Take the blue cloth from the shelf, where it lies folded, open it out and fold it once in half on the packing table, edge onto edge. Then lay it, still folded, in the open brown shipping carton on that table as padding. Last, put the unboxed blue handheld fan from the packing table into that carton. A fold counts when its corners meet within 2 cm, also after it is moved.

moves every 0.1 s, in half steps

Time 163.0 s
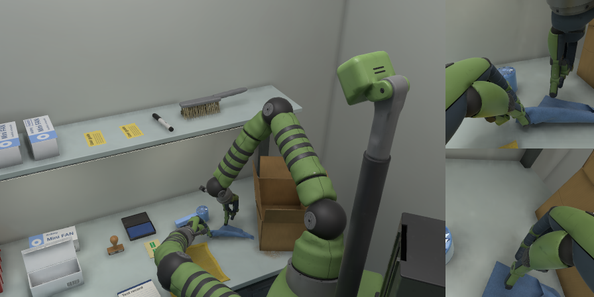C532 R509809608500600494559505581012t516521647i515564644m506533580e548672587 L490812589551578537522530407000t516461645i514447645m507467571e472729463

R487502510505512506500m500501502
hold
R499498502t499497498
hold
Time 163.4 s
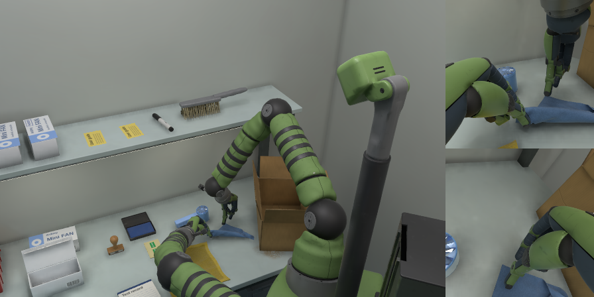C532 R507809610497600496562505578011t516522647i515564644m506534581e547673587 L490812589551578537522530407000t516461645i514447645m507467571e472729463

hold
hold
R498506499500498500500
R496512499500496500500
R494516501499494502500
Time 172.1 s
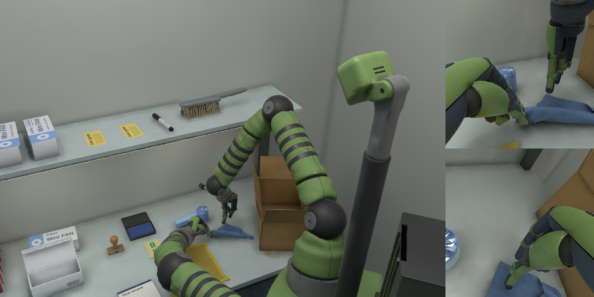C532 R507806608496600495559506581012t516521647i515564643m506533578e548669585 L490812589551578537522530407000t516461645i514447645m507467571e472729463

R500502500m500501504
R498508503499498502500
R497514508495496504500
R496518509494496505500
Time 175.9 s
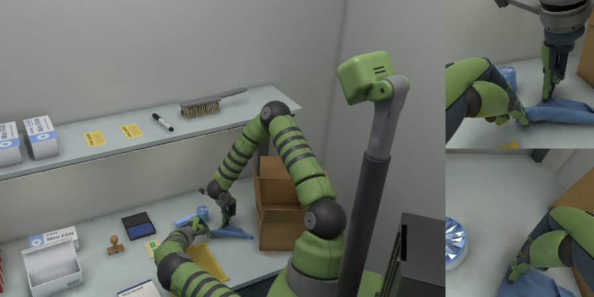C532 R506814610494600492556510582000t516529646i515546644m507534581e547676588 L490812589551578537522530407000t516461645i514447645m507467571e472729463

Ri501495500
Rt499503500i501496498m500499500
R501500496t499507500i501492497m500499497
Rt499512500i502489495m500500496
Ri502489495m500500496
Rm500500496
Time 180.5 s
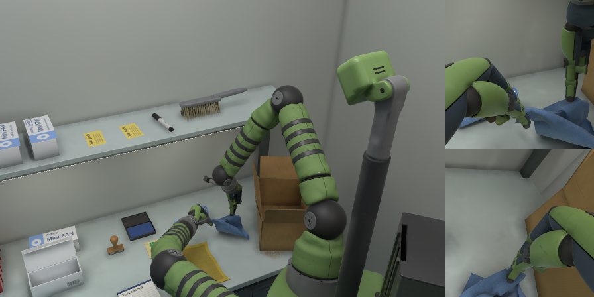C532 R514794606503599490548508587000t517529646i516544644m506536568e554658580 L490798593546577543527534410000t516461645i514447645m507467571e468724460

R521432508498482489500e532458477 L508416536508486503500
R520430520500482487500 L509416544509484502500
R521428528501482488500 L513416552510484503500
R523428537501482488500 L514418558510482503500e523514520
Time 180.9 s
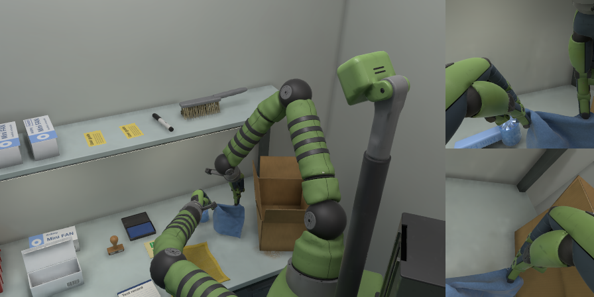C532 R518782609511599490539505592000t517529646i516544644m506536568e559651576 L492784602541576551535539415000t516461645i514447645m507467571e468724460

R521432538502482491500 L513422557510482503500
R521438538502484491500 L512428554509484502500
R518448533502486494500 L511442546509486502500
R515460526502490494500 L510454537507490500500
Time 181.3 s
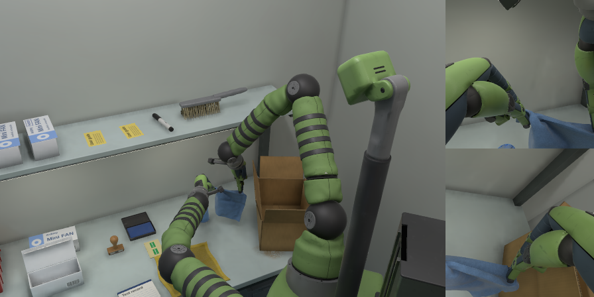C532 R521772616517598492530502595000t517529646i516545644m506536568e564645571 L493772612535574558542543420000t516461645i514447645m507467571e473725465

R509474514 L506474522
R505486506 L503484510
hold
hold
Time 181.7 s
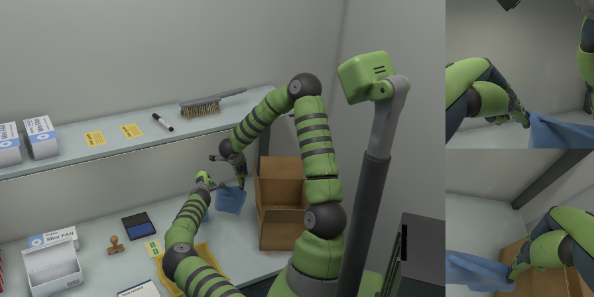C532 R522770618518598493529502596000t517529646i516545644m506536568e565643570 L493770614534573560543544421000t516461645i514447645m507467571e475725467

hold
hold
hold
hold
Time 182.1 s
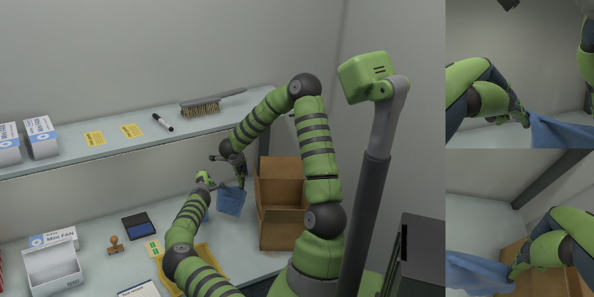C532 R522770618518598493529502596000t517529646i516545644m506536568e565643570 L493770614534573560543544421000t516461645i514447645m507467571e475725467

hold
hold
hold
hold
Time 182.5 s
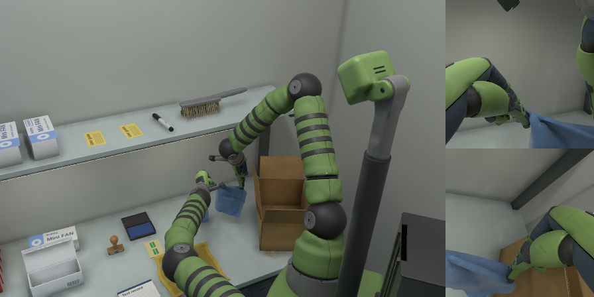C532 R522770618518598493529502596000t517529646i516545644m506536568e565643570 L493770614534573560543544421000t516461645i514447645m507467571e475725467

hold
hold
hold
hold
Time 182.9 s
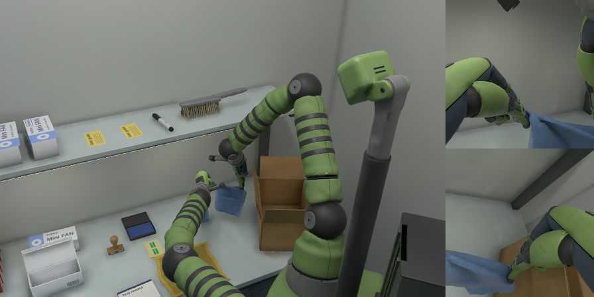C532 R522770618518598493529502596000t517529646i516545644m506536568e565643570 L493770614534573560543544421000t516461645i514447645m507467571e475725467

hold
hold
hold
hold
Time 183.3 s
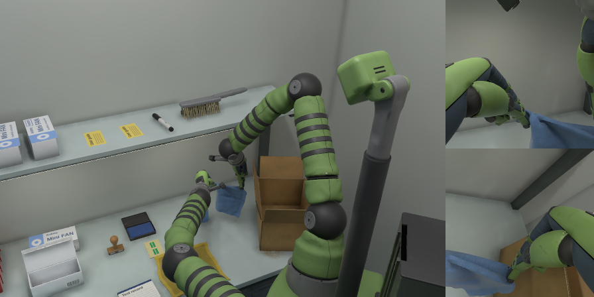C532 R522770618518598493529502596000t517529646i516545644m506536568e565643570 L493770614534573560543544421000t516461645i514447645m507467571e475725467

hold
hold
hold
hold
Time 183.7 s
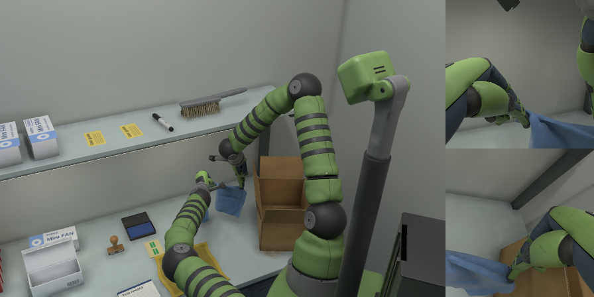C532 R522770618518598493529502596000t517529646i516545644m506536568e565643570 L493770614534573560543544421000t516461645i514447645m507467571e475725467

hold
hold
R500514507 L500514507
R498532516502498501500 L500530517
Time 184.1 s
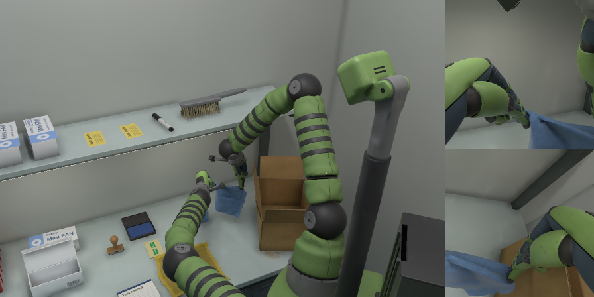C532 R522771618518598493529502596000t517529646i516545644m506536568e565644570 L493771615534573560543544421000t516461645i514447645m507467571e476726467

R498544513 L500542513
R500544500 L503542500
R502538477500500500500 L502538477500500500500
R505534456500502500500 L504536458499502502500
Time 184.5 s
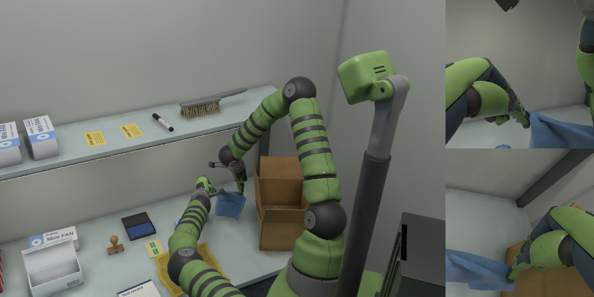C532 R522779618518598493529502596000t517529646i516545644m506536568e562648574 L493779614534573559543544421000t516461645i514447645m507467571e478731468

R508532446 L504532448497506500500
R509530444500502500500 L506530445498508499500
R509530444500504500500 L506530445497508498500
R507530443e489518512 L507530443496510499500
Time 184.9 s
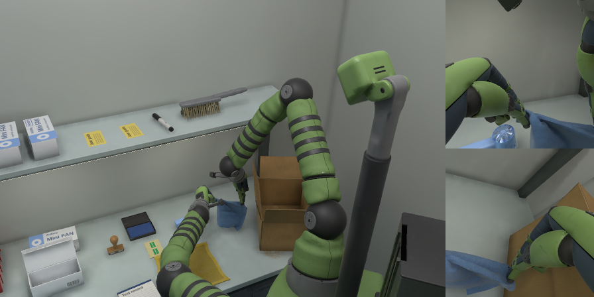C532 R523785609518598493530502595000t517529646i516545644m506536568e560650575 L494785605537574557540543419000t516461645i514447645m507467571e471736461

R506532445498504499500 L506532445496510499500
R508534446498504499500 L505532446496510499500
R507536448 L507536448494510498500
R507538448499504502500 L505538449494512498500
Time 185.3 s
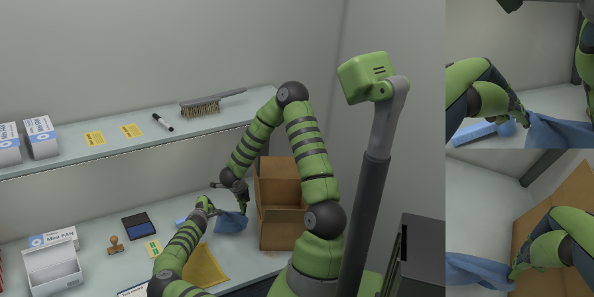C532 R524791600518598492532502595000t517529646i516545644m506536568e557653577 L495791596540575552535540415000t516461645i514447645m507467571e466738455

R507540450499504502500 L507540450496512499500
R507542453 L505542454496512499500
R506544455498504499500 L506544455496510499500
R506548455498504499500 L503546455496510499500
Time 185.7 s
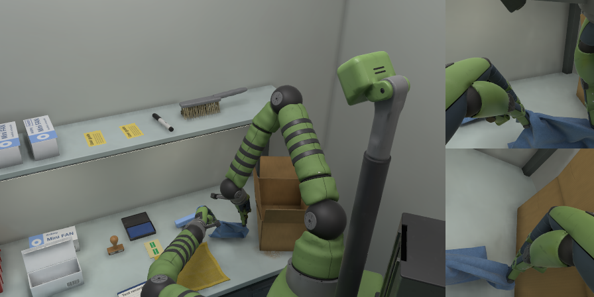C532 R525799592518598491534503594000t517529646i516545644m506536568e553658580 L496799589544576548530538412000t516461645i514447645m507467571e462738450

R505550456498504499500 L505550456496510499500
R507550458500504500500 L504550458496510499500
R505544464500504500500 L503544465496508499500
R504536471 L503534472497508500500
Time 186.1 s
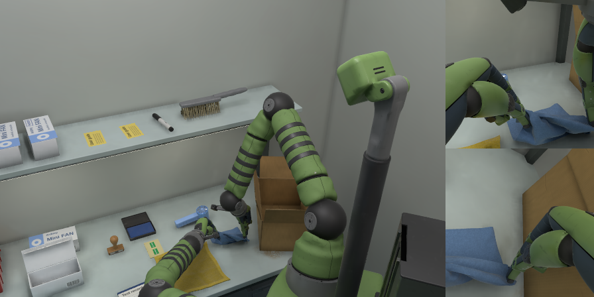C532 R526807586518598490537503593000t517529646i516545644m506536568e548666583 L497807582547577543525535410000t516461645i514447645m507467571e461739448

R503520482 L503520482
hold
L502502497498500499500
L502498497
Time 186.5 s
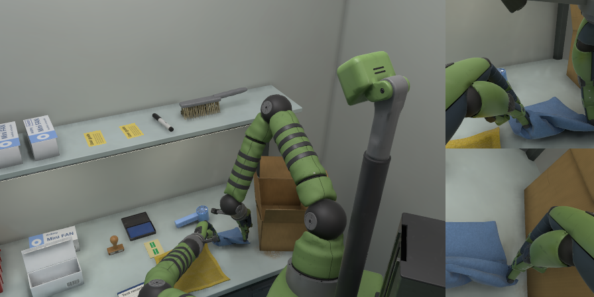C532 R526809584518598490537503593000t517529646i516545644m506536568e546668584 L497809581548577542524535409000t516461645i514447645m507467571e460739447

hold
hold
R499490504502504501500 L500492500502500501500
R498484513500508503500 L499484504500500503500
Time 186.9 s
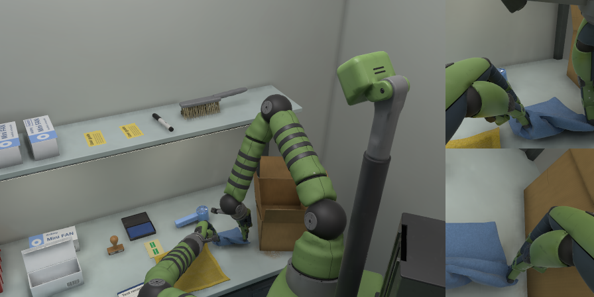C532 R526808585517598490538503593000t517529646i516545644m506536568e546668584 L497809581548577542524535409000t516461645i514447645m507467571e460739447

R498476523502514504500 L498478509499498504500
R497474530502516504500e521484498 L499476512501498506500
R498476533503518502500e520488500 L498480513501498506500
R496482532503518502500 L498486513501498506500
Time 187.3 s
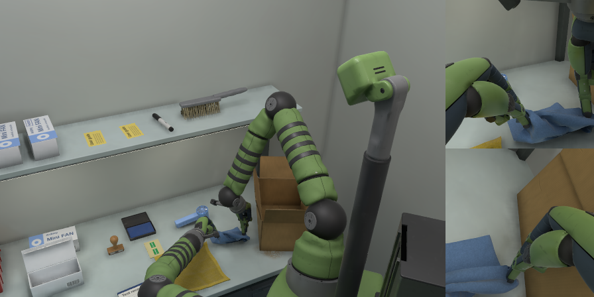C532 R525805590514598489546503588000t517529646i516544644m506536568e550665584 L497806583545579543524535410000t516461645i514447645m507467571e461737449

R497490530503516502500 L496492515499498504500
R497496530505516504500 L498498513499498504500
R499502532505516504500 L498500516499498504500
R499504532503516502500 L498504516501498506500
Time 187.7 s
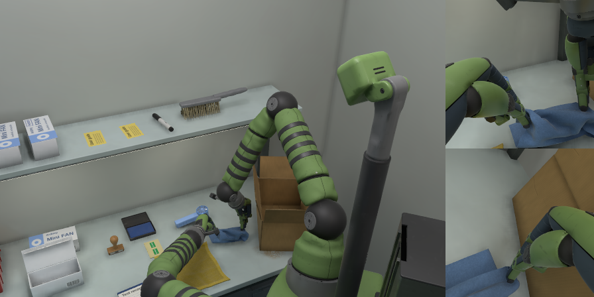C532 R524805596511599490555502584000t517529646i516544644m506536568e551665584 L496806586542580543524535410000t516461645i514447645m507467571e462735451

R497506530503516502500 L496506515501498506500
R496508529503516502500 L499510514501498506500
R496520529503516502500 L496516515
R496530529503516502500 L497524518499498504500
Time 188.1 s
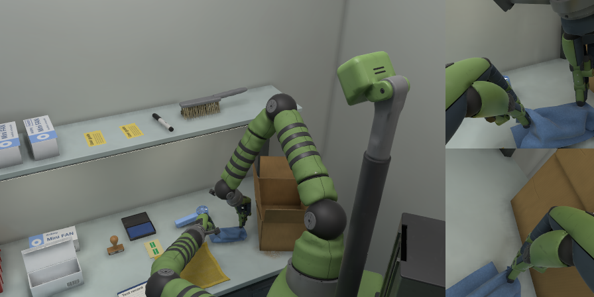C532 R523807601509599491563502578000t517529646i516544644m506536568e551668585 L495808589540581543524536410000t516461645i514447645m507467571e465736454

R495536526503514502500 L496528515499498504500
R494534521503510502500 L500526513
R496522512503506502500 L498516506500498503500
hold
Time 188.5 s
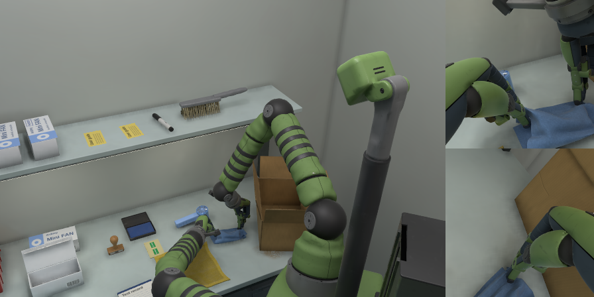C532 R522813605508599491567501574000t517530646i516544644m506536568e549674588 L494812591538582543524536410000t516461645i514447645m507467571e468739457

hold
hold
R502498497 L504498488
R504500495 L507496480
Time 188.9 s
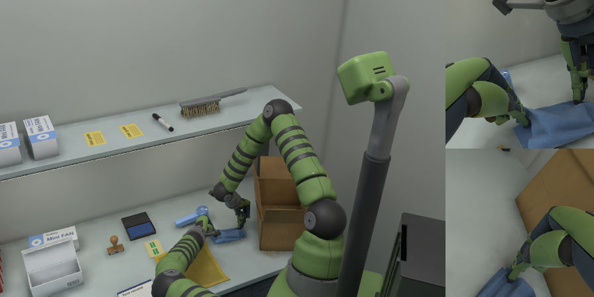C532 R522813605507599492567501574000t517529646i516544644m506536568e549674588 L495813591537582543524536410000t516461645i514447645m507467571e468740457

R504500495 L509496474
R504500495 L508494473
R504500495
L504496488
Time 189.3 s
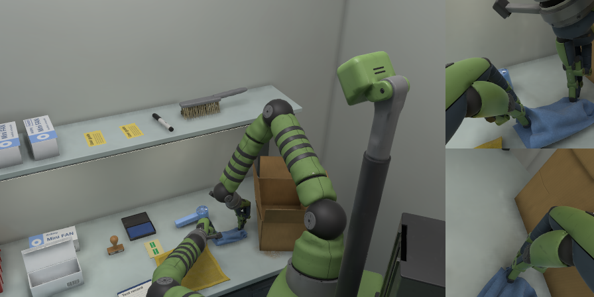C532 R523813604507599492567501574000t517529646i516544644m506536568e549674588 L496812587537582543524537410000t516461645i514447645m507467571e465742452

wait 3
Li502512495m500500497
Rt499506500i501496497m500499501 Lt500496500i502508496m500500499
Rt498496501i499509499m500497508 Lt499507501i501500498m500500503
Rt498490500i499518499m500495509 Lt499515501i501495499m500498506
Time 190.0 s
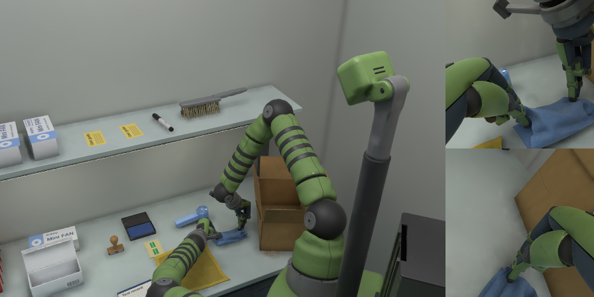C532 R523813604507599492567501574000t517529647i516546644m506535570e549674588 L496812587537582543524536410000t517462646i515446644m506468573e465743452

Rt498488500i499519500m500498509 Lt498517501i500494500m500498506
Rt499491500i500512501 Lm500498505
Ri500503500m500502505 Lt499507500m500499504
Rt499499500m501500503 Lt499502500
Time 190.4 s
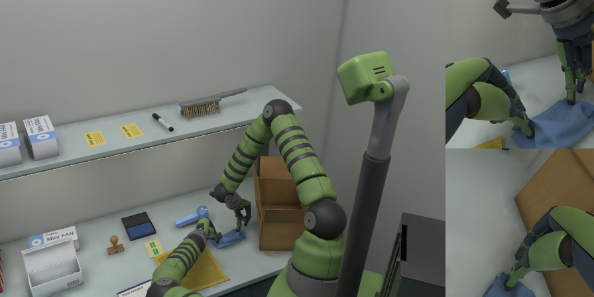C532 R523813604507599492567501574014t516519647i515564644m506533578e549674588 L496812587537582543524536410008t516477647i515440644m506468578e465743452

Rm501500503 Lt499501500m500499503
Rm500501503
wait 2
R501496498 L500496497
R501488498 L490492497
R501480496 L480484497
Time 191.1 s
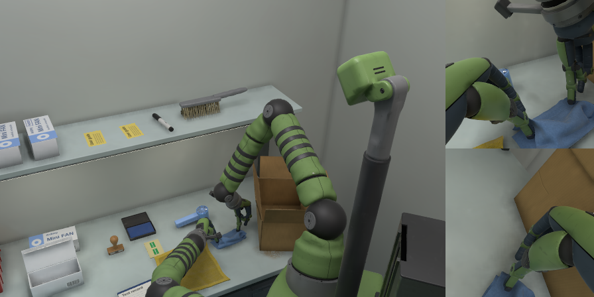C532 R523813604507599492567501574014t516519647i515563643m506533579e549674588 L495812587537582543524536410008t516477647i515440644m506467579e465742452

R499470494 L467478498
R500466493e512480494 L461472496
R497464490498496499500 L460472493500500497500
R496466489497490500500 L462470491
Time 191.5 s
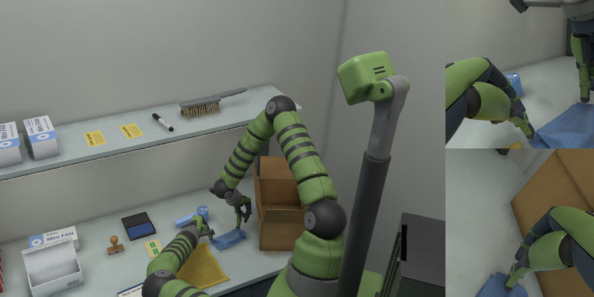C532 R522807603508599491566501575014t516519647i515563643m506533579e550670587 L488808586538582543524536410008t516477647i515440644m506467579e463735452

R491466486497482500500 L461472489498500496500
R489466482496474499500 L462472487496498495500
R487466480496468499500 L464472485498498493500
R487470478494466501500 L468472486498498493500
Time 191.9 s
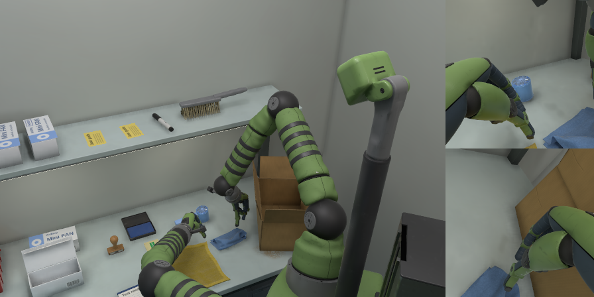C532 R520802601509599490554503584014t516519647i515563643m506533579e552665584 L482803585540581542526534410008t516477647i515440644m506467579e461727452

R487476480494470501500 L474478488498498493500
R490482483496476499500 L482482491t499501499m500499502
R493488490 L488490493
hold
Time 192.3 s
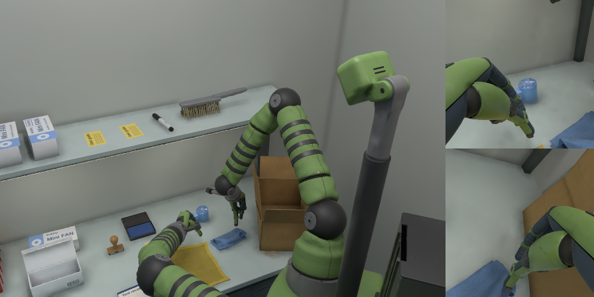C532 R519799598511599489543505590014t516519647i515563643m506533579e553661582 L478801583542580542528532410006t517475647i515440644m506467580e461721453

R500496497500498500500t499500499 Lm500499502
hold
Rm500500502
hold
R499498494500496500500t498500499i500499500 L496490489500502500500
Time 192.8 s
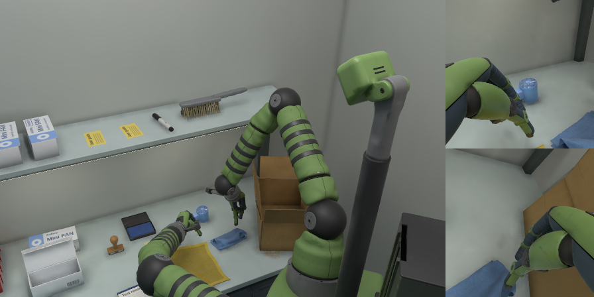C532 R519799598511599489542505591012t517521647i515563643m506533580e553661582 L478801583542581542528532410006t517474646i515440644m506467580e461721453

R496498492502488501500t499504499i501497499m501500500e497504500 L483476472499504502500e485472484
R490496487500478503500t499501499i500498500m500500502e504500501 L467458450498508503500m500499502
R482496484500470503500t499501499e501498498 L453446430496510505500
R480496480500466503500t499501499i500497500m500500499 L444438418497512508500
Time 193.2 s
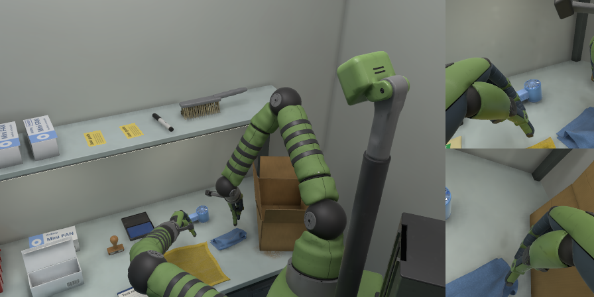C532 R516799597511599491530506595007t517525647i515562643m506534580e553661582 L472794575542582539523532408006t517474646i515440644m506466581e457713448

R477498478500462503500t499497499i500498500m500500502 L443436413497512508500
R474498475502460504500 L445440414497512508500t499504498
R472498471502460504500 L450446420497512508500m500500502
R467500468501462506500 L457454428497512508500
